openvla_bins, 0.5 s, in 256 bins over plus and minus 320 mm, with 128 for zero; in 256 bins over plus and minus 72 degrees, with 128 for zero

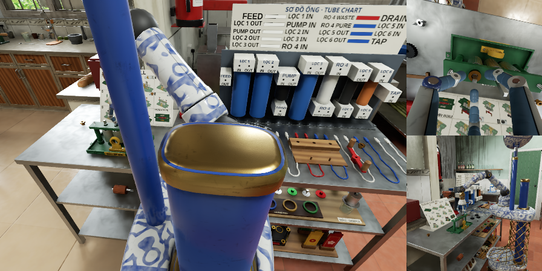R -347 -68 931, 1 81 59, -90 -25 36, 40, tips 0 -26 146, 26 15 146, -24 14 146. Base. Camera 649, 0 -80 -59

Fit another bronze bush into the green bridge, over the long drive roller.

128 124 125 128 128 128 67 128 127 128 128 128 128 127 128 128 128 128 128
